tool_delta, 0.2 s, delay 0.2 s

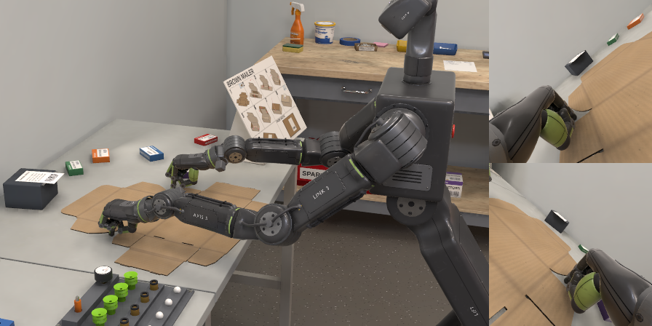R -201 844 1950, -46 89 5, -88 -46 9, 0, tips 21 44 80, 17 47 124, 6 44 74, -10 40 66, -22 39 60. L -332 844 1650, -41 89 18, 80 45 -39, 0, tips 22 -44 81, 17 -48 125, 6 -44 74, -10 -40 66, -22 -39 60. Base. Camera 1704, 0 36 93, 100 -1 0

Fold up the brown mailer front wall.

R505484495500499500500t500500500i499502501m500500501r500500500l500500500 L501521493500500500500t500500500i500499500m500500500r500500500l500500500 B500500500
